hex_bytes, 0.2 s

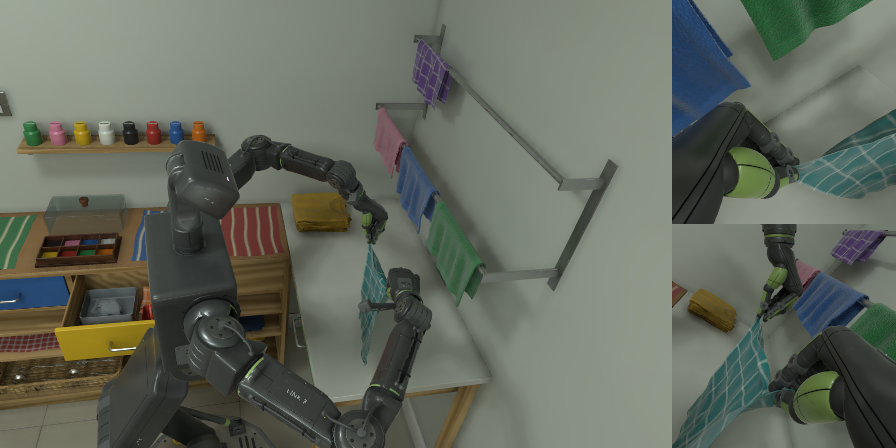R 230 897 911, 1 87 50, 1 -50 87, 0, tips 12 43 124, 21 50 125, 3 49 127, -12 47 121, -27 49 110. L 193 899 1123, 2 98 -18, -99 0 -15, 0, tips 15 -41 125, 21 -51 126, 4 -46 125, -13 -47 122, -27 -49 109. Base. Camera 1383, 6 60 79, 100 -10 0

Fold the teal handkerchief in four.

7F2800808800800800FFF8008008008008008008008008008008008008008008007FA7F08078147DF804FFF800800800800800800800800800800800800800800800800800800
